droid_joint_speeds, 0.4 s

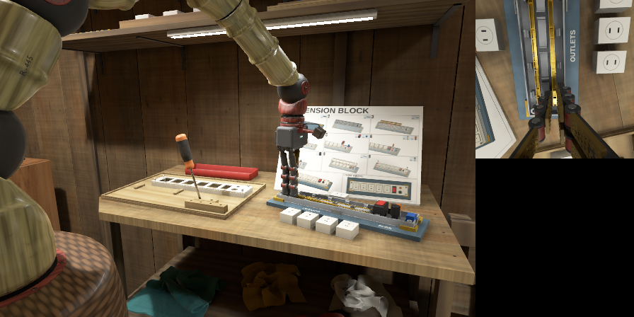R joints 7 30 28 70 0 52 -99, 708 -77 850, 0 0 -100, -100 -4 0, 6. Torso joints 140. Base. Camera -48 -530 1130, 74 64 -21, 65 -76 -2

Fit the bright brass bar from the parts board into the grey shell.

[0.00, 0.00, 0.00, 0.00, 0.00, 0.00, 0.00, 0.88, 0.000, 0.000, 0.000, 0.000]
